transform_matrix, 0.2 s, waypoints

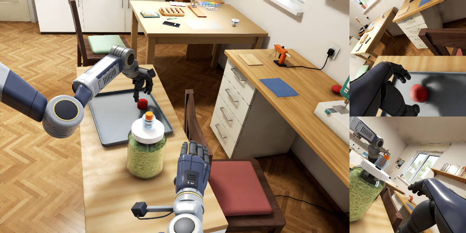R 600 -106 1024, 35 64 -68, 32 60 73, 96, tips 15 -12 123, 21 106 124, 4 106 125, -13 107 122, -28 104 102. L 625 353 944, 0 -1 -100, -77 -63 0, 58, tips 15 -11 124, 24 -83 125, 6 -83 125, -10 -40 66, -21 -39 60. Base. Camera 326 -532 1581, 36 70 -62, 92 -37 12
right matrix: -0.881 0.322 0.346 0.600 0.473 0.601 0.644 -0.106 0.000 0.731 -0.682 1.024; gripper: 0.096; thumb: 0.015 -0.012 0.123; index: 0.021 0.106 0.124; middle: 0.004 0.106 0.125; ring: -0.013 0.107 0.122; little: -0.028 0.104 0.102
left matrix: 0.634 -0.773 -0.002 0.625 -0.773 -0.634 -0.005 0.353 0.003 0.005 -1.000 0.944; gripper: 0.058; thumb: 0.015 -0.011 0.124; index: 0.024 -0.083 0.125; middle: 0.006 -0.083 0.125; ring: -0.010 -0.040 0.066; little: -0.021 -0.039 0.060
base: 0.000 0.000 0.000

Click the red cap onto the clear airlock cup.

right matrix: -0.881 0.322 0.346 0.600 0.473 0.601 0.645 -0.106 0.000 0.732 -0.682 1.024
left matrix: 0.634 -0.773 0.002 0.624 -0.773 -0.634 -0.004 0.352 0.004 0.001 -1.000 0.935; thumb: 0.015 -0.010 0.124; index: 0.023 -0.083 0.125; middle: 0.006 -0.084 0.125; little: -0.021 -0.039 0.059
